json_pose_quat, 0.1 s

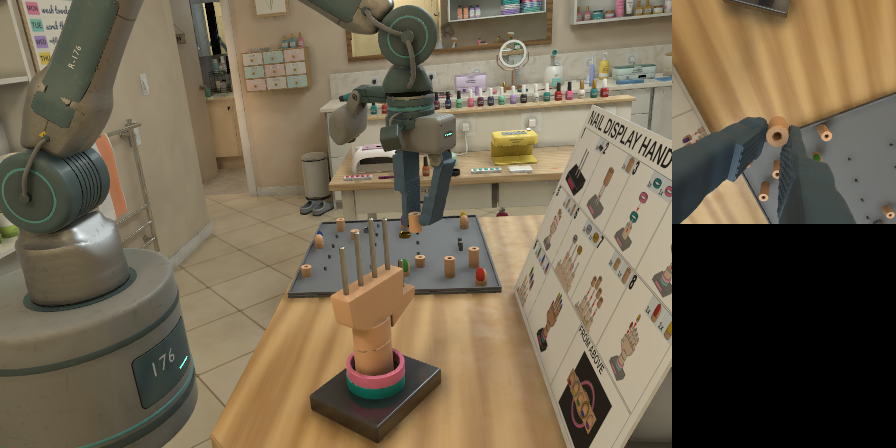R 573 85 1033, -1 1 -100, -87 50 2, 17. Camera 688 -659 1291, -29 90 -33, 96 27 -10
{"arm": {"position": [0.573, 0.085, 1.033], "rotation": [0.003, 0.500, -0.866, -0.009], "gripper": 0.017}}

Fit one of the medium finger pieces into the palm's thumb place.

{"arm": {"position": [0.574, 0.034, 1.053], "rotation": [0.005, 0.511, -0.860, -0.005], "gripper": 0.000}}
